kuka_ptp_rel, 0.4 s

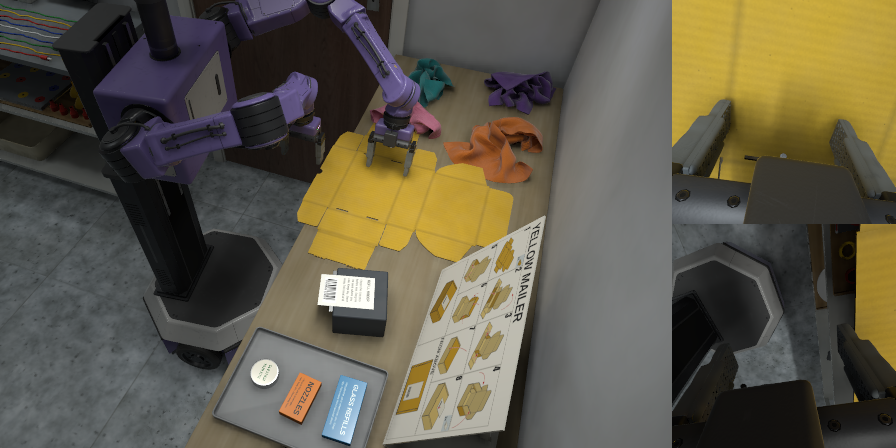R joints 112 -3 67 104 -50 -74 35, 324 99 816, -2 0 -100, 99 -14 -2, 94. L joints 111 25 51 81 -32 -67 -43, 565 103 818, -3 -25 -97, -99 13 0, 94. Torso joints 653. Base. Camera 634 -915 1766, -13 63 -76, 98 22 1

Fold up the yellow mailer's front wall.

R: PTP_REL {A1 -0.56, A2 0.46, A3 -0.62, A4 -1.53, A5 0.22, A6 -0.21, A7 -1.94}
L: PTP_REL {A1 -0.11, A2 -0.07, A3 0.03, A4 -0.20, A5 0.07, A6 -0.07, A7 -0.08}
